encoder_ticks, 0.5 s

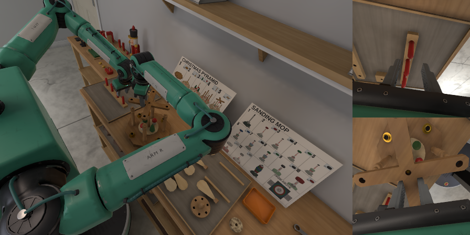R joints 101 14 -91 102 -81 89 -42, 498 43 222, 2 1 -100, -76 -64 -2, 25. L joints 112 41 -124 117 91 -85 -18, 500 260 119, -2 34 -94, -100 -1 1, 42. Torso joints 617. Base. Camera 181 -432 773, 52 42 -74, 74 -65 14
3193,2209,1017,3210,1130,3065,1567,25,3326,2513,637,3384,3083,1081,1842,42,617,0,0,2048

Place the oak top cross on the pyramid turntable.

3159,2209,991,3217,1092,3039,1572,0,3326,2513,637,3384,3083,1081,1842,42,617,0,0,2048
